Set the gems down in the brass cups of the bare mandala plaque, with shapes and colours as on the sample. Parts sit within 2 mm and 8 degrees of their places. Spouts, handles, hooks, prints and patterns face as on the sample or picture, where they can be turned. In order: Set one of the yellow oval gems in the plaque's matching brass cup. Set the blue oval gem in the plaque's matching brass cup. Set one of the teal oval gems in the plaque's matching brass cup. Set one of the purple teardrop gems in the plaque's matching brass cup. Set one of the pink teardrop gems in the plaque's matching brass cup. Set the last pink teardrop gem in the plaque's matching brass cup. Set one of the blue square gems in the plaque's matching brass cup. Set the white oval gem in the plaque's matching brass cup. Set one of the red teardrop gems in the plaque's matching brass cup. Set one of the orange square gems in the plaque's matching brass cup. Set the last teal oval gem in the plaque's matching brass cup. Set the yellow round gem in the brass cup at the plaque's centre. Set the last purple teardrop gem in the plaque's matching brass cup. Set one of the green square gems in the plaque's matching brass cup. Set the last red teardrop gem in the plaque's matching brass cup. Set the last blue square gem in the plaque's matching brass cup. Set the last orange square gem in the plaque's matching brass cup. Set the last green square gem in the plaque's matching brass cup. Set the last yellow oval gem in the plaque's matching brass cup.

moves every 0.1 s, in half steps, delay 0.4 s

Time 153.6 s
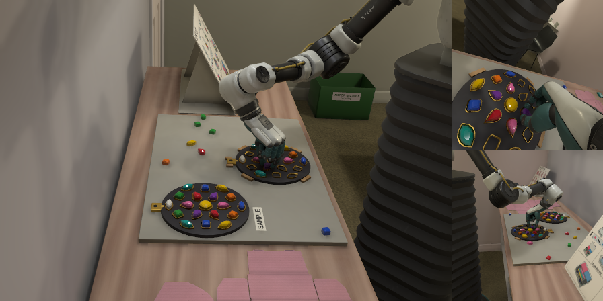C529 R538671538500600500587500450004t515534625i516562626m507544568r490541560l479540555e580612591

Rt500499500i499499500r500499503
R502492498i500498500m500500502
R502484500m500501502r500500502l500500502
R495476509500508500500r500500502
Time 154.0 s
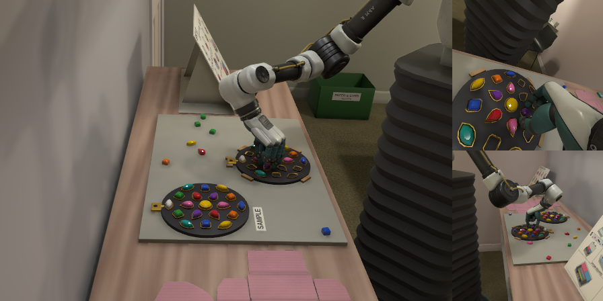C529 R538671538500600500587500450013t515528625i516568626m507543569r490541561l478540556e580612591

R482470528500522500500
R463474553500542500500t500499500i500501500m499500501
R445482577500560500500l501500500
R433490592500572500500
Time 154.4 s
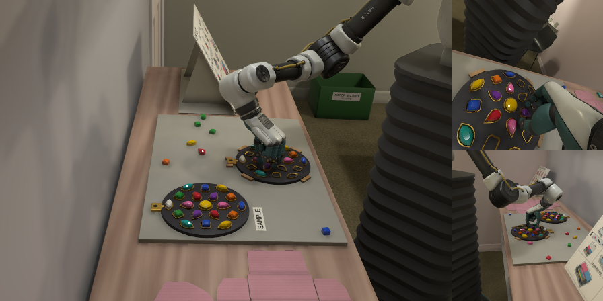C529 R538670538500600500587500450013t515527625i515567626m507543572r490540564l478539558e580612591

R428494597500578500500
R428494597500580500500
R429494595500578500500
R429494595500578502500
